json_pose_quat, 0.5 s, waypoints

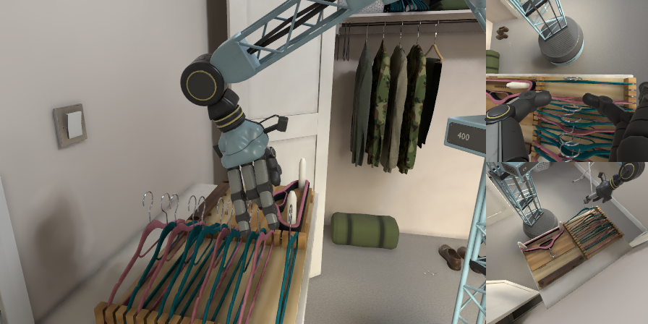R 714 -8 256, -49 0 -87, 47 84 -26, 54, tips 0 -39 162, 30 124 157, 0 38 165, -30 125 157. Base. Camera 948 653 541, -23 -93 -30, -97 25 -1
{"arm": {"position": [0.714, -0.008, 0.256], "rotation": [0.241, -0.270, -0.930, 0.071], "gripper": 0.054, "thumb": [0.000, -0.039, 0.162], "index": [0.030, 0.124, 0.157], "middle": [0.000, 0.038, 0.165], "ring": [-0.030, 0.125, 0.157]}, "base": [0.000, 0.000, 0.000]}

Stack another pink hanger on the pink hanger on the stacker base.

{"arm": {"position": [0.727, -0.015, 0.235], "gripper": 0.049, "thumb": [0.000, -0.037, 0.159], "middle": [0.000, 0.035, 0.163]}}
